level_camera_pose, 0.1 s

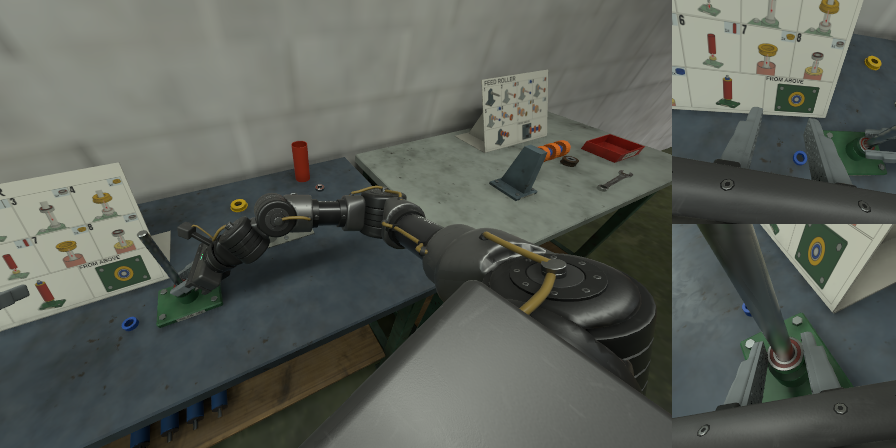R -351 495 325, -82 57 -10, -13 0 99, 35. L -523 354 206, -21 56 80, 97 0 25, 41. Base. Head -39 44. Camera 567, 0 69 72, 100 0 0
R412624331418557490487500599035 L369588302479556580597500525041 B500500500 E500500

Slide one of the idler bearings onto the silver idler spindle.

R412624331418557490487500599058
